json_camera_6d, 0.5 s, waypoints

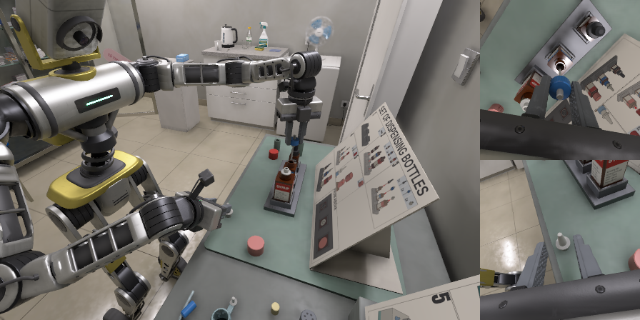R -52 117 615, 42 7 91, 86 28 -42, 36. L 158 -59 695, 0 83 56, 99 -9 13, 27. Camera 525, 0 -83 -56
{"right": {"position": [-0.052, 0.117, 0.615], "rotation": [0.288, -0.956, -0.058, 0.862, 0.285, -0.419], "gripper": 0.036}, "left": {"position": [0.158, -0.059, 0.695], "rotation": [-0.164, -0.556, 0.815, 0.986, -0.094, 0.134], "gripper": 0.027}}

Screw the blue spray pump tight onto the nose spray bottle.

{"right": {"position": [-0.052, 0.117, 0.615], "rotation": [0.294, -0.954, -0.060, 0.858, 0.291, -0.424], "gripper": 0.036}, "left": {"position": [0.158, -0.030, 0.715], "rotation": [-0.163, -0.556, 0.815, 0.987, -0.094, 0.133], "gripper": 0.016}}
